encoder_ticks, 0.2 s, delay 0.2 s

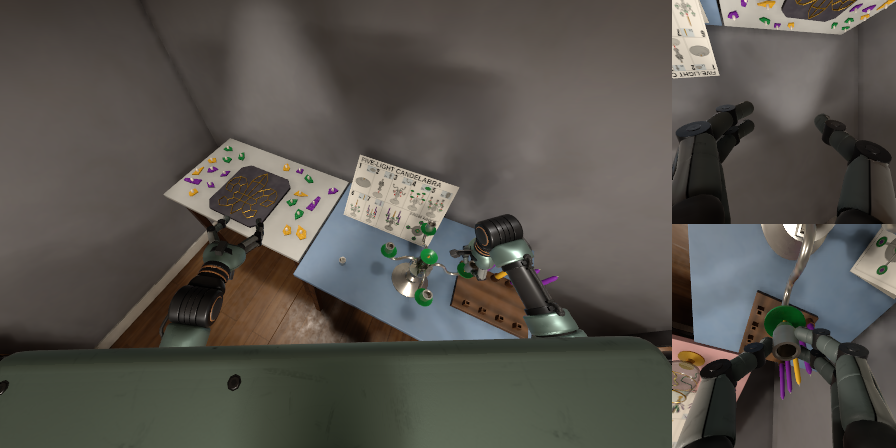R joints -9 36 109 20 -98 10, 380 -440 1010, 2 -26 -97, 100 -1 3, 20, tips 0 -18 145, 12 19 146, -12 18 146. L joints -36 12 136 0 -25 -90, 451 243 1176, 96 -8 -25, 13 98 17, 68, tips 0 43 146, 12 -41 147, -12 -42 147. Torso joints 935. Base. Camera 121 -2 1683, 54 -1 -84, -2 -100 0
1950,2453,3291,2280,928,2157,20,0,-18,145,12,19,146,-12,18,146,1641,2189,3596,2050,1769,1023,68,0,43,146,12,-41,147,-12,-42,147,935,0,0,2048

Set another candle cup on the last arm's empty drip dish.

1949,2451,3291,2277,930,2157,5,0,-1,138,12,4,140,-12,5,141,1641,2189,3596,2050,1769,1023,68,0,44,146,12,-41,147,-12,-42,147,935,0,0,2048
